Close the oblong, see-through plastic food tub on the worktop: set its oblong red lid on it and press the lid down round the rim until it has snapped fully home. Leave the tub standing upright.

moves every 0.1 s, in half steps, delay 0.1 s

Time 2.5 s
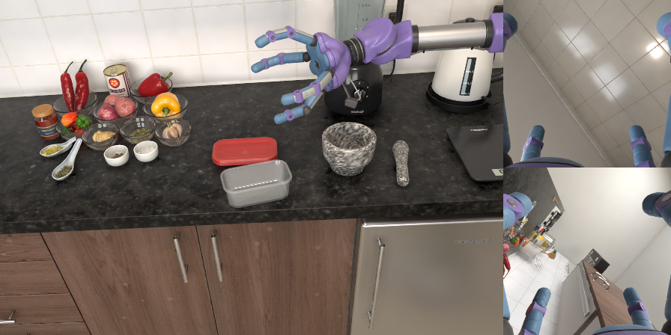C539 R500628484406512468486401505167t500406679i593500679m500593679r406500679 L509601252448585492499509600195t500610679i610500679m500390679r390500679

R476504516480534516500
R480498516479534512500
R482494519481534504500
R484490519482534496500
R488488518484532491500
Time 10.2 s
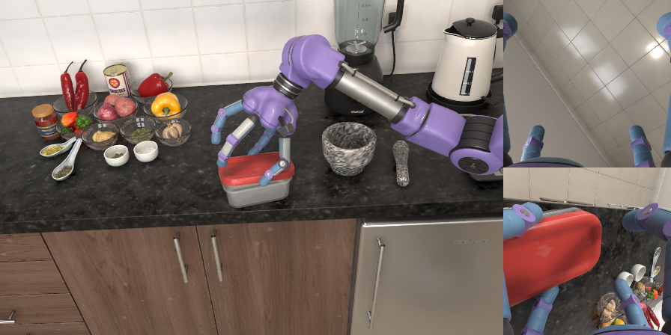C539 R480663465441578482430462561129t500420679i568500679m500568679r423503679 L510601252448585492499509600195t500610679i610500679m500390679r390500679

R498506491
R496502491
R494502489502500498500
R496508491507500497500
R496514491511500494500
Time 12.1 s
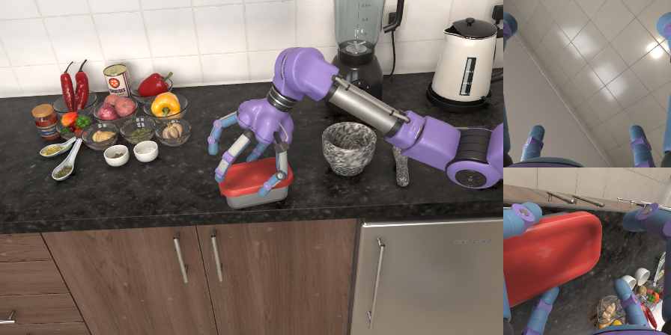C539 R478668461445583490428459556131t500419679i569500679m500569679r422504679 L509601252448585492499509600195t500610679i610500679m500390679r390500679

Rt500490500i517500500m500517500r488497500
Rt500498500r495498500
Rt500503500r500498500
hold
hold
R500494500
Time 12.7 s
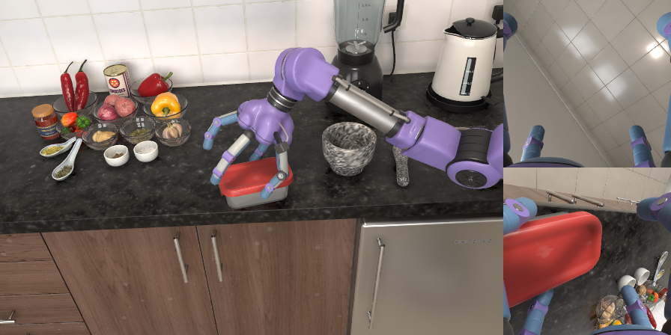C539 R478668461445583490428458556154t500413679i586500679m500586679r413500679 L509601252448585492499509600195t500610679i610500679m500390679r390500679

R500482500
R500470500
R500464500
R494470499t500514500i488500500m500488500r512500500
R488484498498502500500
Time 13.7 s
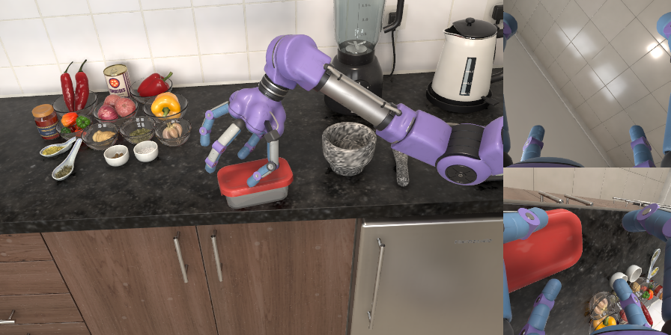C539 R474661460445583490429460558119t500428679i566500679m500566679r434500679 L509601252448585492499509600195t500610679i610500679m500390679r390500679

R490502498500502500500t500503500i496500499m500496499r504500499
R492500498t500511499i482500497m500482497r517500497
R494498499500502500500t500503500i496500500m500496500r504500500
R496504499t500513498i487500497m500487497r514500497
R498514500t500500501i509500501m500509501r492500501
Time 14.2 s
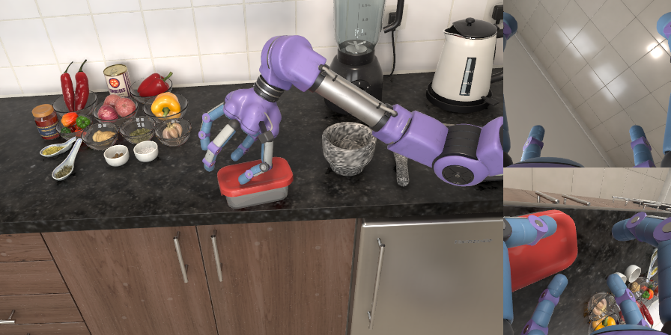C539 R472661460445583490430460559095t500439678i554500678m500554678r446500678 L510601252448585492499509600195t500610679i610500679m500390679r390500679

R500520500
R502518500t500495501i510500502m500510502
R502516500
R502514500
R502516502
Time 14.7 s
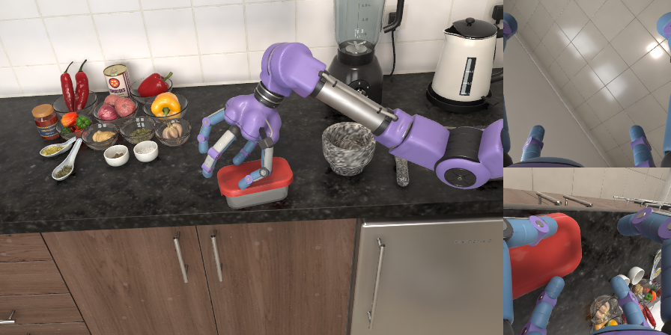C539 R472664460445583490430460559102t500440678i561500679m500561679r439500678 L510601252448585492499509600195t500610679i610500679m500390679r390500679

R500522502500500500500
R501526504t500497501
R501530504t500495501r498499501
Rt500494502r497498501
R499520504t500493502
R497512504t500492503r496496502
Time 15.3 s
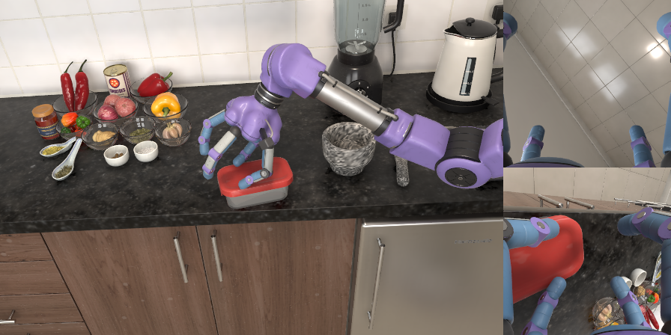C539 R472665459445583489430462560099t500443677i561500679m500561679r441502678 L510601251448585492499509600195t500610679i610500679m500390679r390500679

R495506503t500491502r495496502
R496498501
R498488502t500492502r495498501
R508480502
R527476506t500498500r499501500
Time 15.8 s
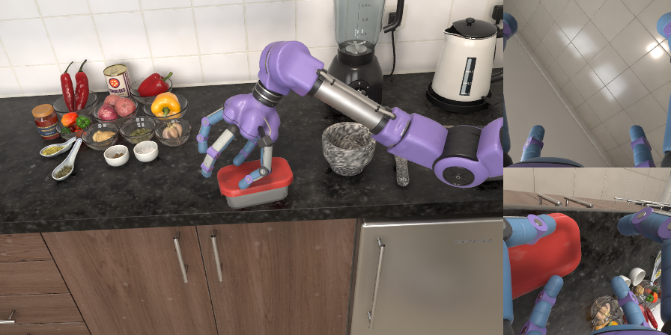C539 R471664460445583490430461560106t500435680i561500679m500561679r438498680 L509601252448585492499509600195t500610679i610500679m500390679r390500679

R547482511t500504499r501502499
R562492515t500505499r502502499
R564502515t500504499
R556512513
R539520510
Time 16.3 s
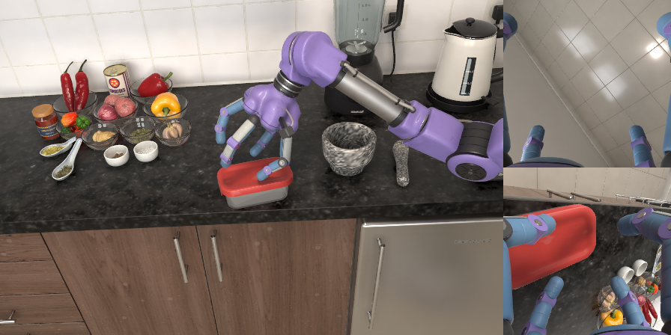C539 R483660463444583491430460559104t500438679i561500679m500561679r438500679 L509601252448585492499509600195t500610679i610500679m500390679r390500679

R522526504
R508526502
R502524500
R502526502
R501532504
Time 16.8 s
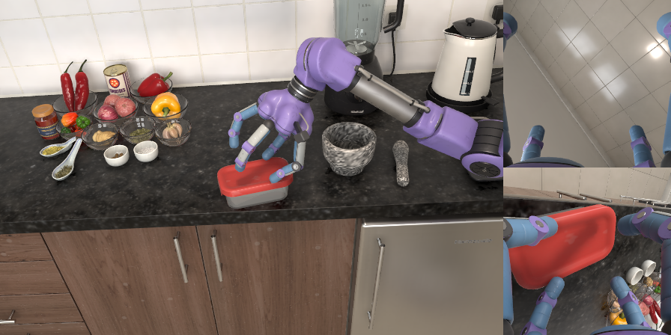C539 R489665463444583490430460559101t500441678i561500679m500561679r439501679 L510601252448585492499509600195t500610679i610500679m500390679r390500679

R499532504t500496502
R499530506t500494502r497497501
Rt500492502r496496501
Rt500491503r495495502
Rt500490503r495494502
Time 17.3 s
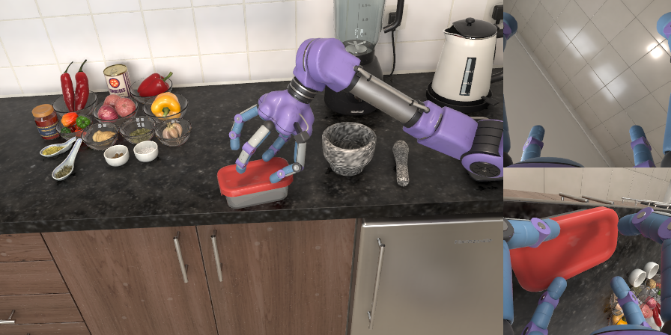C539 R489665463446583489430462560098t500444677i561500679m500561679r442503678 L510601251448585492499509600195t500610679i610500679m500390679r390500679

Rt500489503r494494502
R497522505t500488503r493494501
R495516505t500488503r493494501
R493508505t500488503r492494501
R491502502t500488502
R490494500r493499501
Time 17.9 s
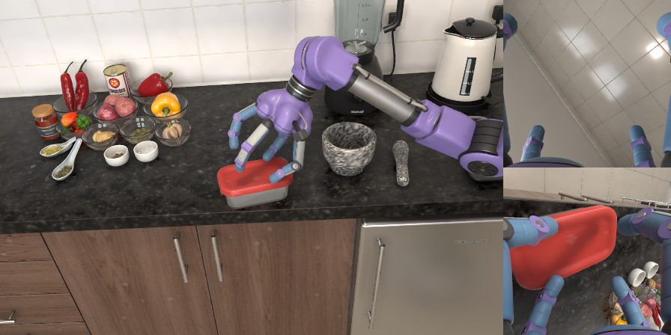C539 R489665464446583489429462560102t500440679i561500679m500561679r440497679 L510601252448585492499509600195t500610679i610500679m500390679r390500679

R490484498t500491501
R495464497t500495500
R503442495t500497500i499500500m500499500r499502500
R525426489t500497499i504500500m500504500r497503499
R545424481t500493499i513500500m500513500r490503499
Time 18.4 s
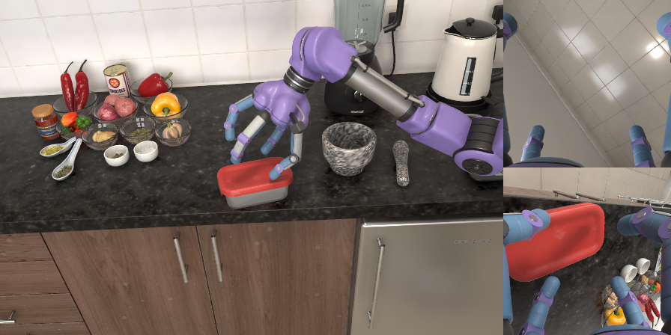C539 R488657463445583490430460559113t500429680i561500679m500561679r434496680 L510601252448585492499509600195t500610679i610500679m500390679r390500679

R553434478t500491499i519500500m500519500r486502499
R549454479i516500500m500516500r488501500
R531476488
R511492494
hold
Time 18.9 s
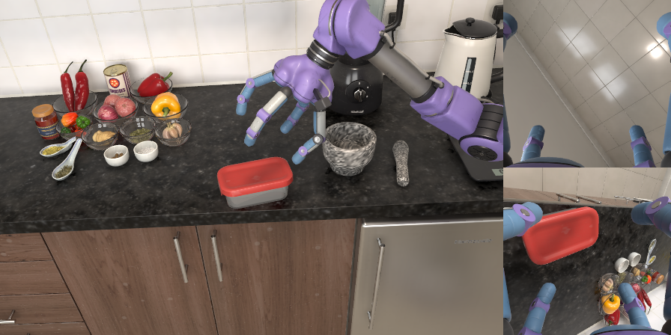C539 R499643459444582491431459559142t500419679i580500679m500580679r419499679 L510601252448585492499509600195t500610679i610500679m500390679r390500679

hold
hold
hold
hold
hold
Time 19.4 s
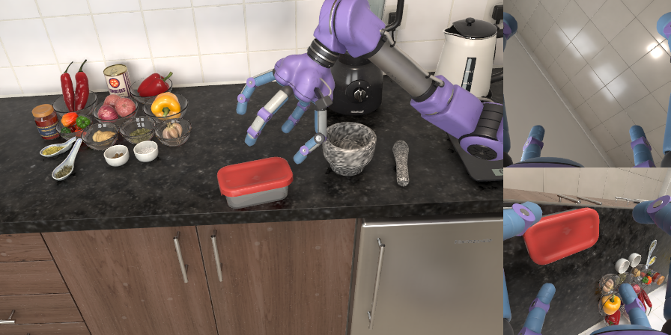C539 R499643458445583490430460559143t500419679i581500679m500581679r419499679 L509601252448585492499509600195t500610679i610500679m500390679r390500679

hold
hold
hold
hold
hold
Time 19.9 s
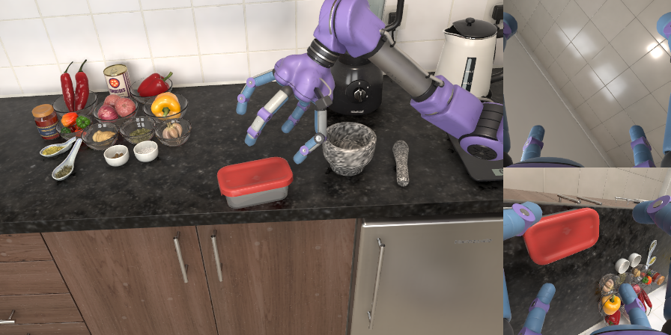C539 R499643458445583490430460559143t500419679i581500679m500581679r419499679 L510601252448585492499509600195t500610679i610500679m500390679r390500679

done
